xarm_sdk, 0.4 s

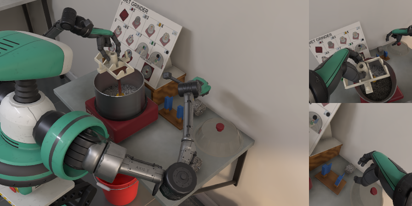R 629 -264 184, 24 22 -95, 97 2 24, 43, tips 15 18 124, 23 76 126, 7 75 125, -10 40 66, -22 39 60. L 491 38 331, 1 -37 -93, -98 16 -8, 25, tips 14 -24 124, 24 -64 125, 6 -64 125, -10 -43 56, -22 -42 50. Base. Camera -284 -747 1050, 60 45 -67, 60 -80 0
right.set_servo_cartesian([628.5, -264.1, 183.8, 165.5, -11.9, 94.0])
right.set_gripper_position(377)
right.move_thumb(15.3, 17.9, 124.3)
right.move_index(23.4, 75.6, 125.8)
right.move_middle(6.8, 75.3, 125.3)
right.move_ring(-10.2, 40.2, 65.8)
right.move_little(-21.6, 38.7, 59.6)
left.set_servo_cartesian([490.9, 38.3, 330.7, -175.3, -21.0, -101.1])
left.set_gripper_position(225)
left.move_thumb(14.1, -23.6, 124.2)
left.move_index(24.2, -63.7, 124.9)
left.move_middle(6.4, -64.3, 125.1)
left.move_ring(-9.8, -42.8, 55.7)
left.move_little(-21.8, -41.6, 50.4)
base.move(0.0, 0.0, 0.0)

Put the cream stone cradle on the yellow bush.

right.set_servo_cartesian([628.2, -263.4, 184.4, 165.5, -11.9, 94.0])
right.set_gripper_position(379)
right.move_thumb(15.2, 17.5, 124.3)
right.move_index(23.4, 75.7, 125.9)
right.move_ring(-10.3, 40.2, 65.8)
right.move_little(-21.4, 38.6, 59.6)
left.set_servo_cartesian([484.4, 8.7, 311.7, -175.1, -21.3, -101.2])
left.set_gripper_position(95)
left.move_thumb(16.5, -44.9, 118.5)
left.move_index(22.4, -53.3, 121.4)
left.move_middle(5.9, -55.1, 121.6)
left.move_ring(-10.2, -42.4, 56.0)
left.move_little(-21.4, -41.3, 50.6)
base.move(0.0, -0.1, 0.0)
